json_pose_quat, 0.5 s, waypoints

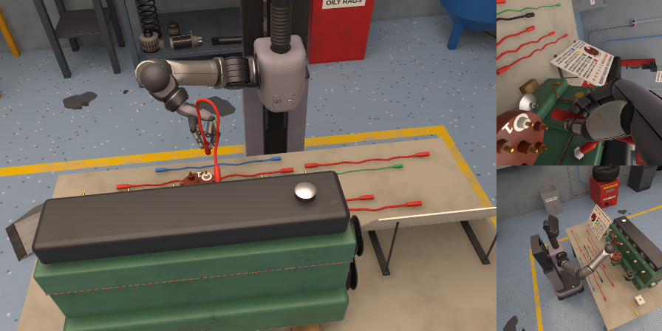R 508 -263 332, 50 1 -86, 0 100 1, 8, tips 14 34 105, 18 55 107, 4 54 106, -9 31 49. Base. Camera 1333 -202 1102, -69 4 -72, 10 99 -4
{"arm": {"position": [0.508, -0.263, 0.332], "rotation": [0.261, 0.004, 0.965, 0.006], "gripper": 0.008, "thumb": [0.014, 0.034, 0.105], "index": [0.018, 0.055, 0.107], "middle": [0.004, 0.054, 0.106], "ring": [-0.009, 0.031, 0.049]}, "base": [0.000, 0.000, 0.000]}

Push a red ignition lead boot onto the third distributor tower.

{"arm": {"position": [0.507, -0.261, 0.333], "rotation": [0.261, 0.003, 0.965, 0.006], "gripper": 0.000, "thumb": [0.014, 0.051, 0.097], "index": [0.018, 0.046, 0.105], "middle": [0.004, 0.045, 0.102], "ring": [-0.009, 0.032, 0.050]}, "base": [0.046, -0.024, 0.000]}
